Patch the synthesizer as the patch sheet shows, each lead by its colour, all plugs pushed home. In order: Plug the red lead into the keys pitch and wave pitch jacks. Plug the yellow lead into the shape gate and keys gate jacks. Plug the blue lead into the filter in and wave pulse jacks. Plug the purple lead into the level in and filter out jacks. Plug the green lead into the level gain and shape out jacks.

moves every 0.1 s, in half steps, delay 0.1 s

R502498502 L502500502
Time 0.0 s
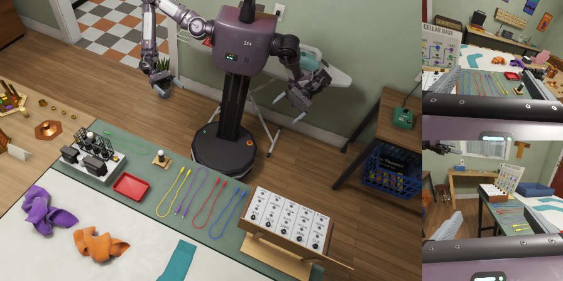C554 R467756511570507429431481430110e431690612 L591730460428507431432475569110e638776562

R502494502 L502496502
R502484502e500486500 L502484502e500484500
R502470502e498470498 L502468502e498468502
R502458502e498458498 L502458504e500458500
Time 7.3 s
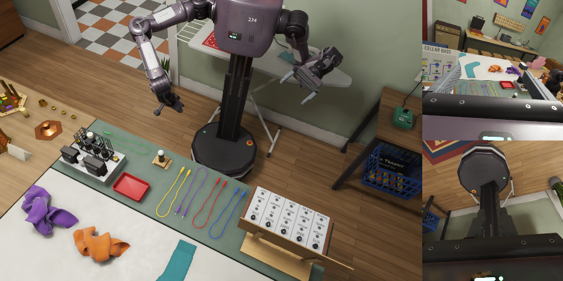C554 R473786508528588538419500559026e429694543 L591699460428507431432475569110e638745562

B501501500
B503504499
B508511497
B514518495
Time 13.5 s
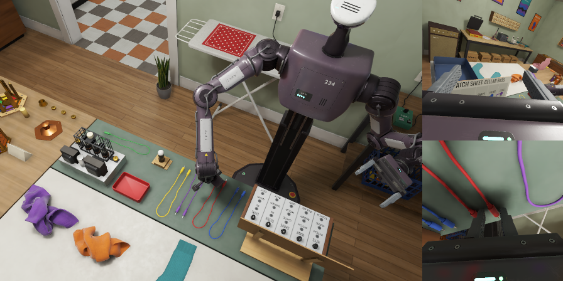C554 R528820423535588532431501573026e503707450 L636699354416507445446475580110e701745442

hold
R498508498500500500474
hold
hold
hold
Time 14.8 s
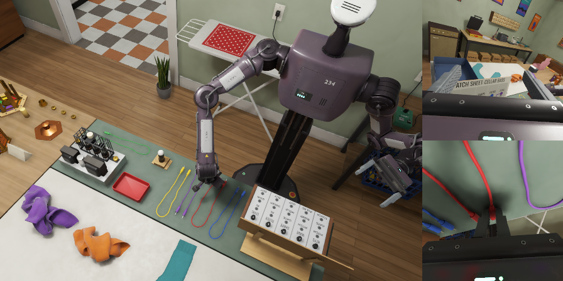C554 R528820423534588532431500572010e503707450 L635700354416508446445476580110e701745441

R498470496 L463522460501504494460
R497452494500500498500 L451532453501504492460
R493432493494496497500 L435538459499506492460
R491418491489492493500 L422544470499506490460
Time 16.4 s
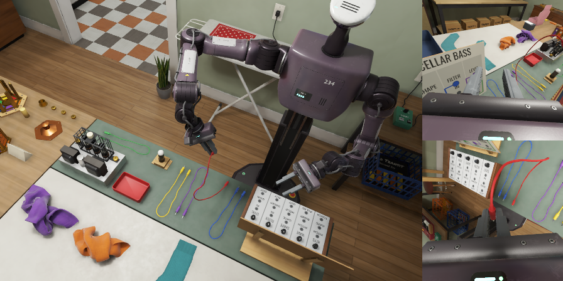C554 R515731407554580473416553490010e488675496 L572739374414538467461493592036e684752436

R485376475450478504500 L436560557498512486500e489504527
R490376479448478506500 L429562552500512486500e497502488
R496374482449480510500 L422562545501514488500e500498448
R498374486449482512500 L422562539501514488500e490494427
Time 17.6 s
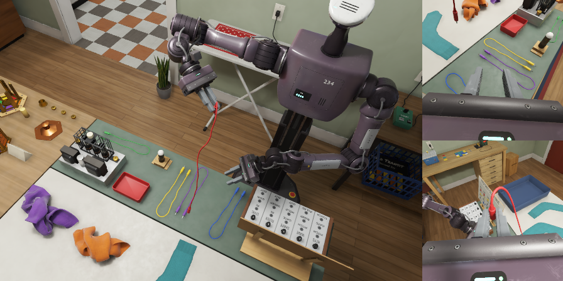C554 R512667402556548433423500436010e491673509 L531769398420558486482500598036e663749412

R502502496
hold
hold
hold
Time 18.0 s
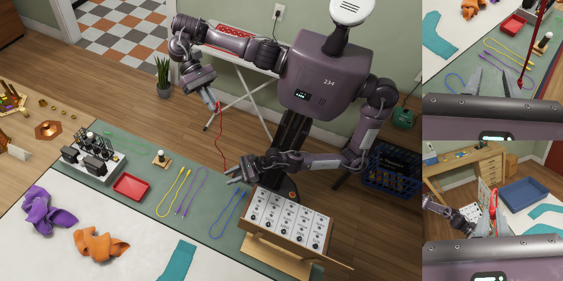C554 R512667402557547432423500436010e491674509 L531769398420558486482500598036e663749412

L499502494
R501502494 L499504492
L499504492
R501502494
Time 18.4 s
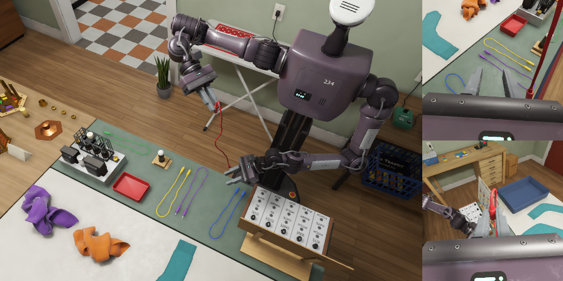C554 R512667402557547432423500436010e491674509 L531770397420558486482500598036e663749411

hold
hold
hold
hold
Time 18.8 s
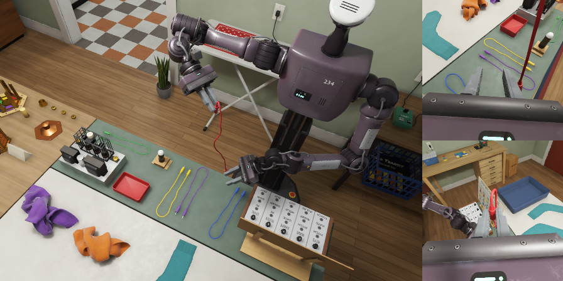C554 R512667402557547432423500436010e491674509 L531770397420558486482500598036e662749411

hold
hold
hold
hold
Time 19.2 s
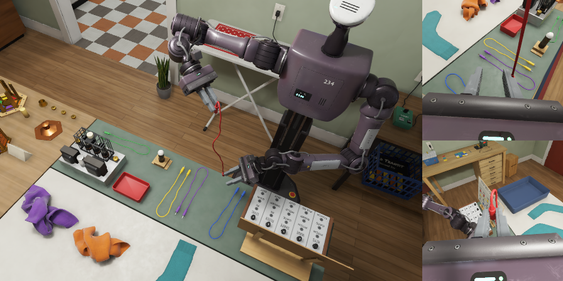C554 R512667402557547432423500436010e491674509 L531770397420558486482500598036e662749411

hold
hold
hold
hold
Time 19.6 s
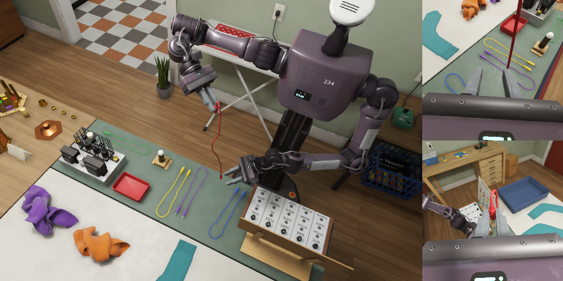C554 R512667402557547432423500436010e491674509 L531770397420558486482500598036e662749411

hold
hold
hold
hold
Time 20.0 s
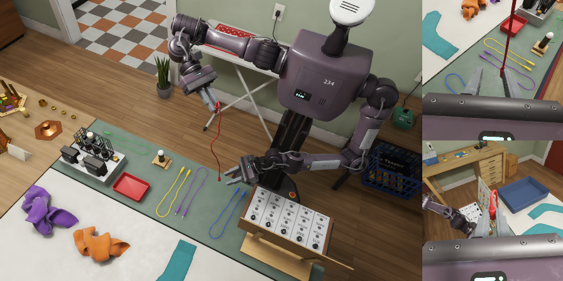C554 R512667402557547432423500436010e491674509 L531770397420558486482500598036e662749411

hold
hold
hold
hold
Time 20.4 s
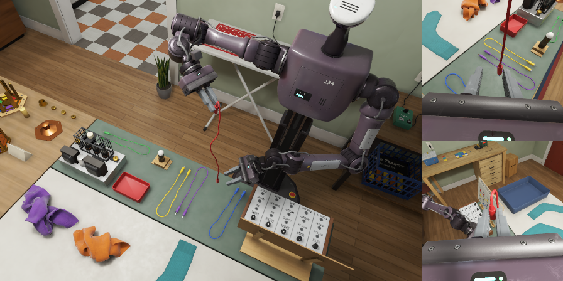C554 R512667402557547432423500436010e491674509 L531770397420558486482500598036e662749411

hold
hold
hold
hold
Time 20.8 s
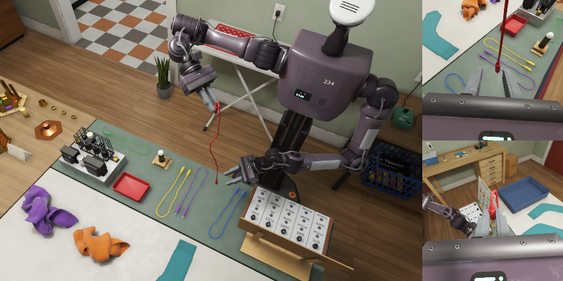C554 R512667402557547432423500436010e491674509 L531770397420558486482500598036e662749411

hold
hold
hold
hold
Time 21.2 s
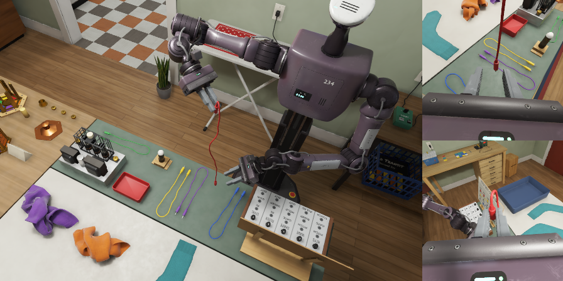C554 R512667402557547432423500436010e491674509 L531770397420558486482500598036e662749411

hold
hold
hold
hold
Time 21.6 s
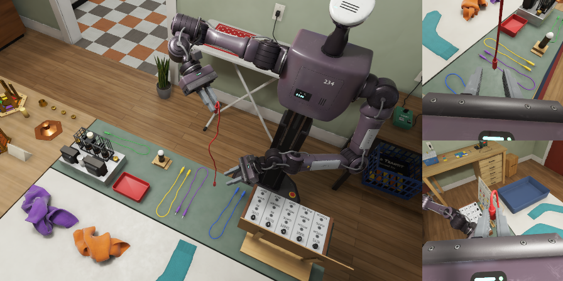C554 R512667402557547432423500436010e491674509 L531770397420558486482500598036e662749411

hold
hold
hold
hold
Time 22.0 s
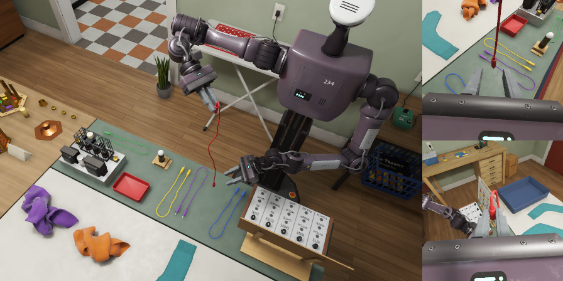C554 R512667402557547432423500436010e491674509 L531770397420558486482500598036e662749411

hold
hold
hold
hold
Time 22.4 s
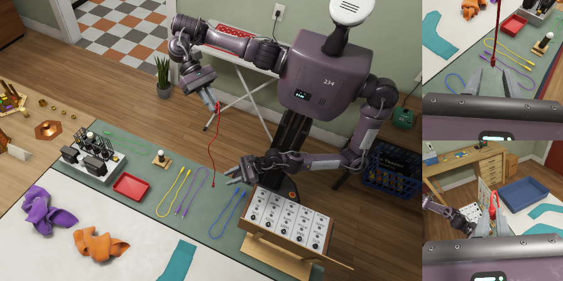C554 R512667402557547432423500436010e491674509 L531770397420558486482500598036e662749411

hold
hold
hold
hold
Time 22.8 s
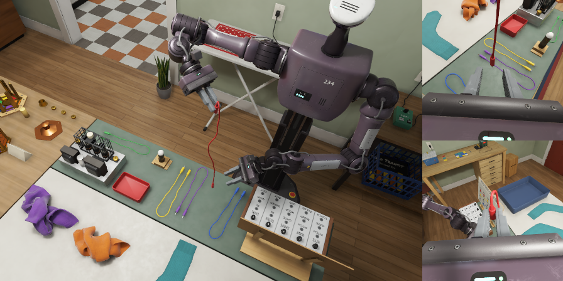C554 R512667402557547432423500436010e491674509 L531770397420558486482500598036e662749411

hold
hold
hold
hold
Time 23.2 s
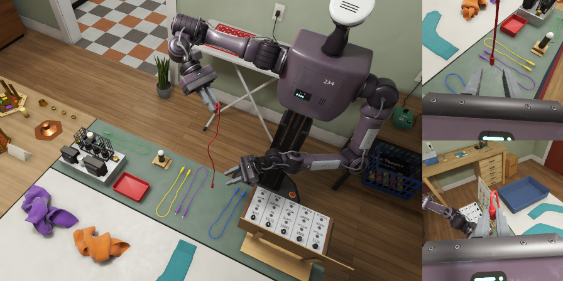C554 R512667402557547432423500436010e491674509 L531770397420558486482500598036e662749411

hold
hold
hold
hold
L495510494500500496500
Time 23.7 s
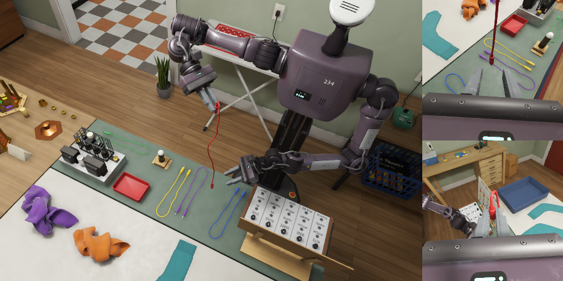C554 R512667402557547432423500436010e491674509 L531770397420558486482500598036e662749411

L487520493501500490500
L479530490502500484500
L473536489502502482500
L477532490502502484500
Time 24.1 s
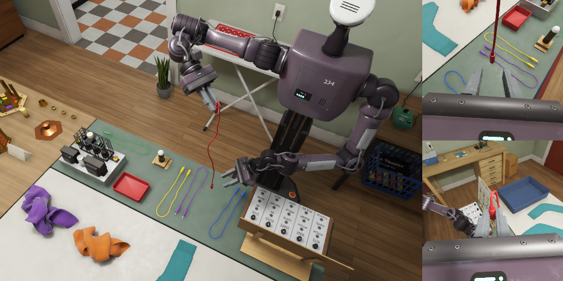C554 R512667402556547432423500436010e491674509 L526775396426566487483500599036e654748410

L485522492503500488500
L493512493501500492500
hold
hold
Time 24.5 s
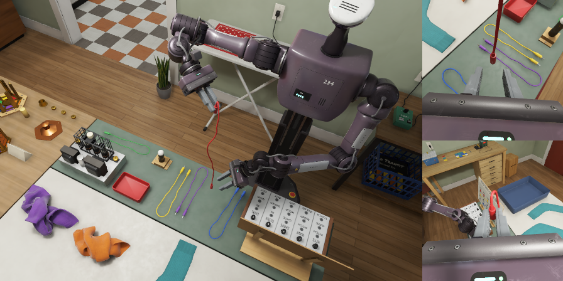C554 R512667402557547432423500436010e491674509 L524778395430571488483501599036e649747410

hold
L487508495
L475512493
L467514492500498500500
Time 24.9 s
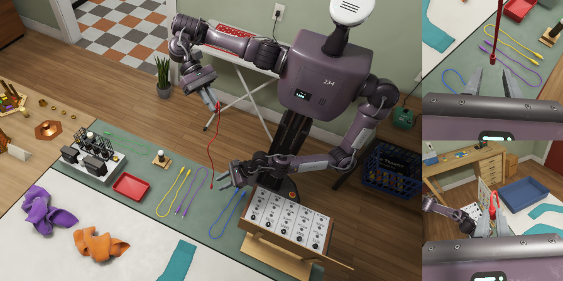C554 R512667402557547432423500436010e491674509 L522779395430571488483501599036e647746410

L465514492
L467514492
L473512491500500502500
L485508494
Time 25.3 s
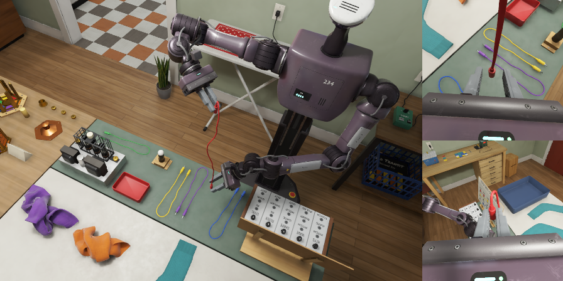C554 R512667402557547432423500436010e491674509 L514781394430571487483500598036e641744409

hold
hold
L502502496500500500464
L500504496
hold
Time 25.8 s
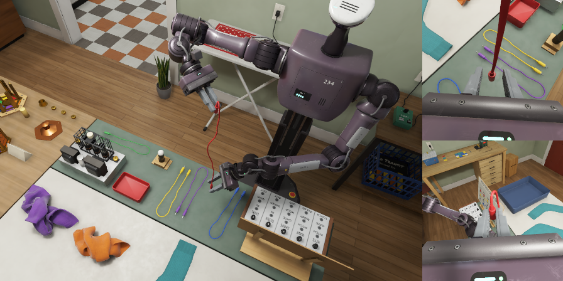C554 R512667402557547432423500436010e491674509 L514781394430570487483500598036e640744409

hold
hold
hold
hold
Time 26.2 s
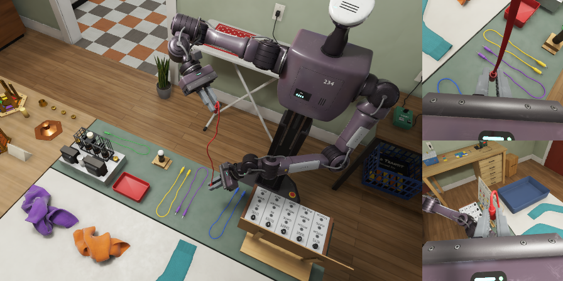C554 R512667402557547432423500436010e491674509 L514782394430570487483500598011e640744409

hold
hold
hold
hold
R511512493 L513498491500498500500
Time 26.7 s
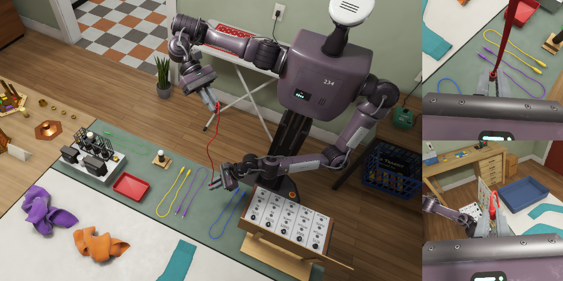C554 R512667402557547432423500436010e491674509 L514782394430570487483500598011e640744409

R523528487 L530492485500496500500
R536546480 L557484474502494500500
R549560474 L581478465502492500500
R561574471500502500500 L596474459500490500500e585518505
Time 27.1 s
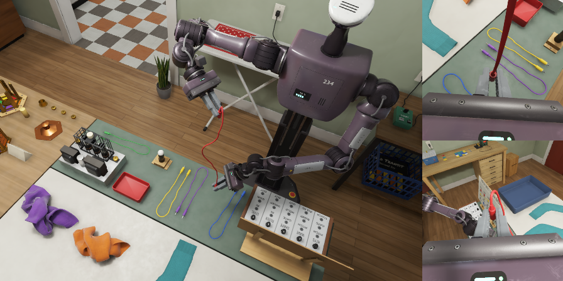C554 R518675399557547433423500436010e492676512 L523778390431570485479500598011e651746408

R565582469 L604472456500488500500e588516512
R567586468500502500500 L608480454500488498500e592512514
R567588468 L607490452500488498500e594506516
R569590466498502500500 L609496452500488500500e599500519
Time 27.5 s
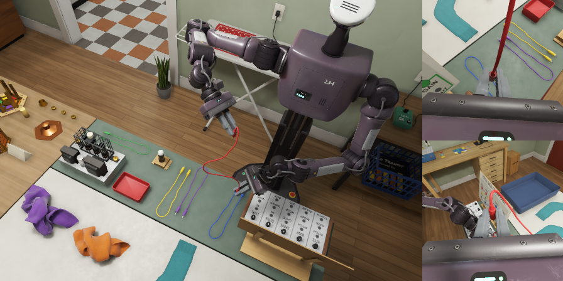C554 R533693393556548432422500437010e492677512 L547773381432571479470501596011e669749410

R569590466 L611502451500488500500e601492521
R571588466500502500500 L613504451500488500500e603484521
R569588466500504500500 L613504451500488500500e603476521
R569590466 L613504451500488500500e603468523
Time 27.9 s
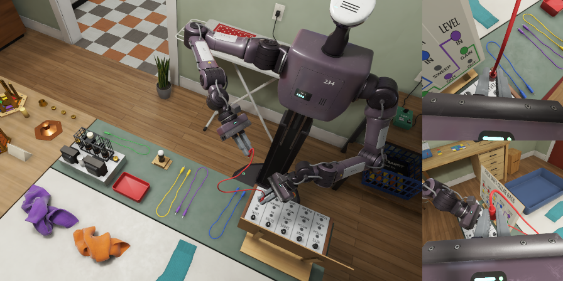C554 R549712387555547431422500438010e490678504 L572772372435570472462500592011e690746414

R569590468500502500500 L611502451500488500500e603458525
R569590466 L611502451500488500500e602450527
R567592466500502500500e494518426 L611504451500488502500e600442529
R569592466 L609508452500488502500e596436534
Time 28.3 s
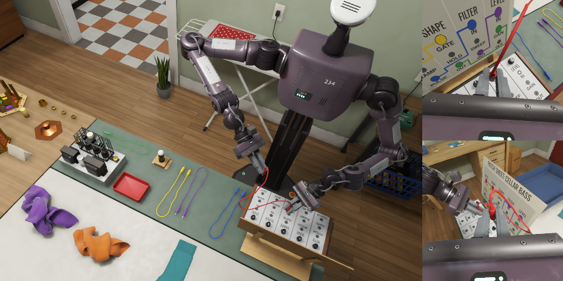C554 R565731381554547430421500439010e488682486 L597772363437570466453500588011e710736418

R567590466500502502500 L606514454500488500500e585434539
R567592468500502502500 L600530457500488500500e571440544
R567592468500502500500 L590548460498488500500e556452548
R567592468500502500500 L573562468498492500500e535470544
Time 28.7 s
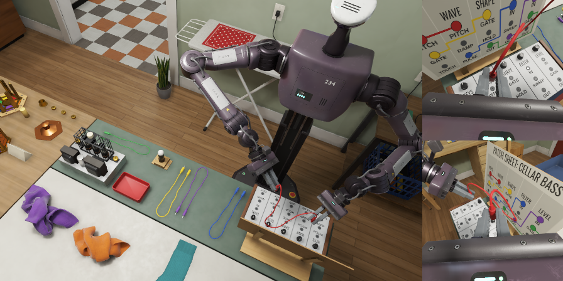C554 R580751375553547429420500440010e491691466 L621776354439569461446500584011e723725425

R565588469 L552570476500494500500e516488538
R557582472500502500500 L528570483
R549572474 L511562493500498500500
R536554480498502502500 L502544498
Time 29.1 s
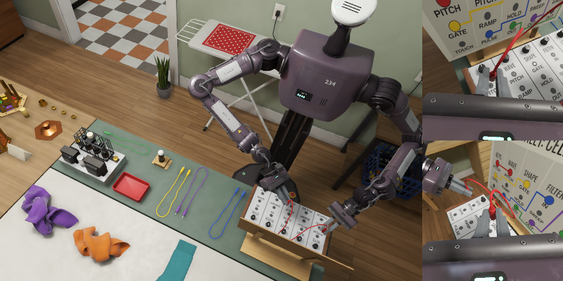C554 R595769369552547429419501441010e501704452 L631790350441569459443500582011e722726428

R521534488 L498528500
R508518495500500500500 L496516498
hold
hold
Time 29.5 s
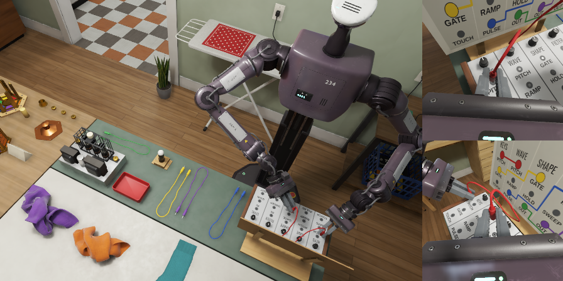C554 R599774367551547428419500442010e504708449 L631795350441569458442500582011e721728429

hold
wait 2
L496502498
R496502500
L496504500
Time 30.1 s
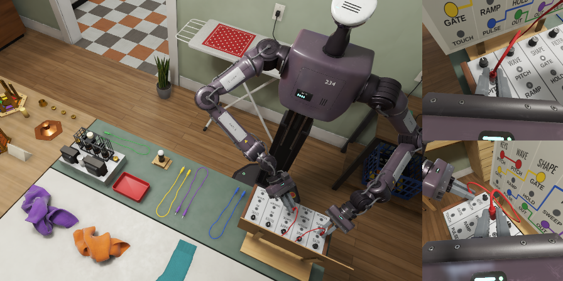C554 R599774367551547428419500442010e504708449 L631795350441569458442500582011e721728429

R496504498
hold
hold
hold
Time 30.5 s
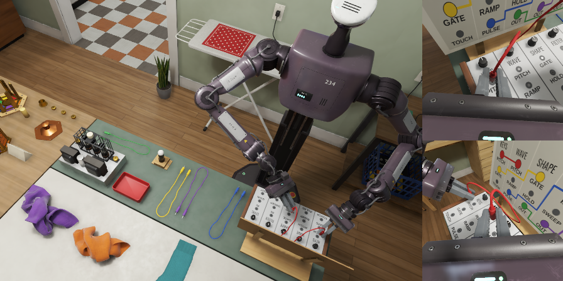C554 R599774367551547428419500442010e504708449 L631795350441569458442500582011e721728429

L496506498
L496508500500500498500
L496512500
L496514498
L496514498
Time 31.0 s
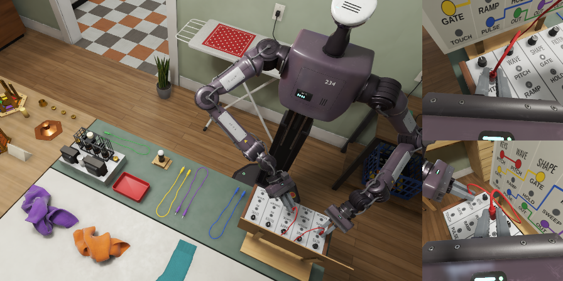C554 R599774367551547428419500442010e504708449 L631797350441569458442500582011e721728429

L496514498
L498514498
L498514496
L498514498
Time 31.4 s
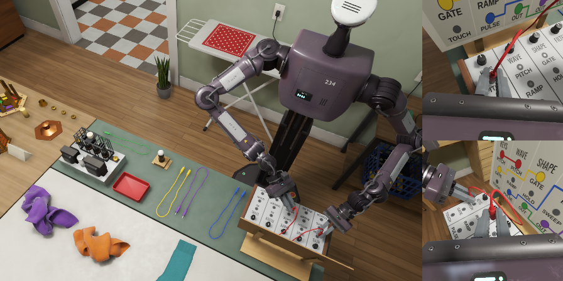C554 R599774367551547428419500442010e504708449 L631799350441569458442500582011e720729429

L498514498
L498516498
L500518498
L500518498
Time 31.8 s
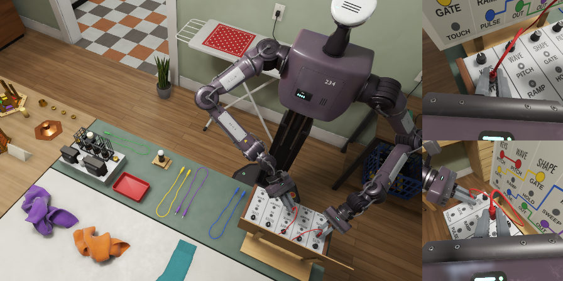C554 R599774367551547428419500442010e504708449 L631801350441569458442500582011e719730429

L500522498
L500520498
L500524498
L500526498
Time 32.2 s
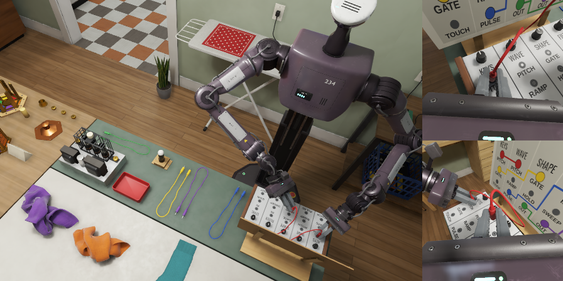C554 R599774367551547428419500442010e504708449 L631802350440568458443501582011e719731429

hold
hold
hold
L500518498
L500520498
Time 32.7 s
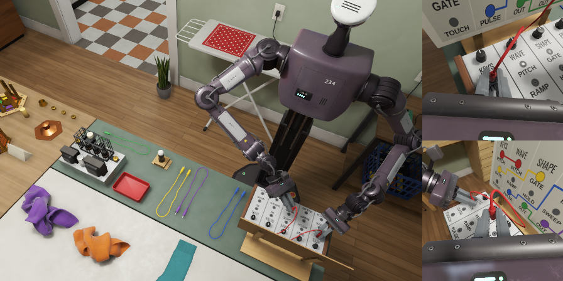C554 R599774367551547428419500442010e504708449 L631803350440568458442500582011e718731429

L500522498
L500520498
L500512498
L500506498502500496516e512492517
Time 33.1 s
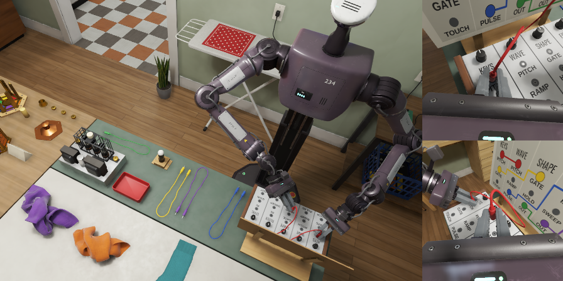C554 R599775367551547428419500442010e504708449 L631803350441568458442500582011e719731429

L500504498
hold
hold
R500502498 L498500500
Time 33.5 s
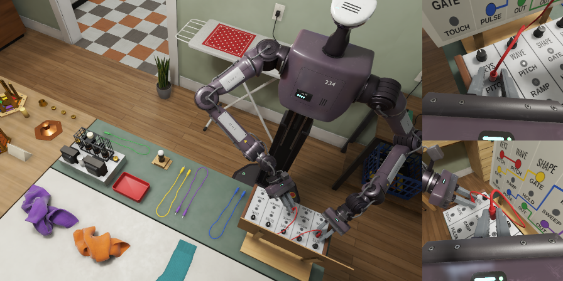C554 R599774367551547428419500442010e504708449 L631803350441569458443501582027e718731430

R511504493 L502494502
R526506483 L509486505
R547516473 L517472512
R563530467 L528456517
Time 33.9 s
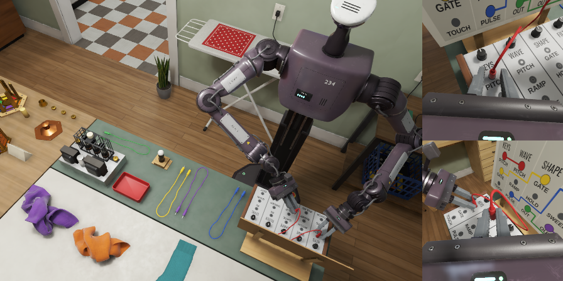C554 R605776364551547428419500442010e508711445 L633799352442570458442501582027e722727431

R561550469 L536446520
R550566476 L542440515e548430535
R529568485 L549440503
R509562493 L557446490
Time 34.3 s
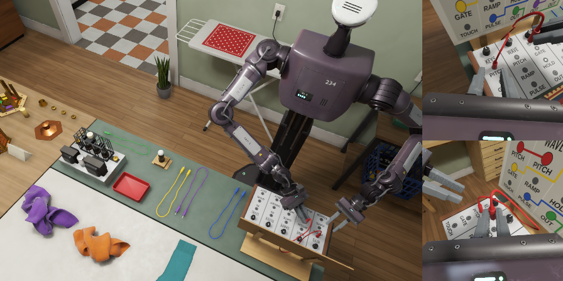C554 R617788359551547428419500442010e521720439 L644785356442570458442501582027e731714435

R500546496 L564452475e519464546
R498528498 L565462467e500504558
R498516500 L551476472e490520553
L532486480e494510537
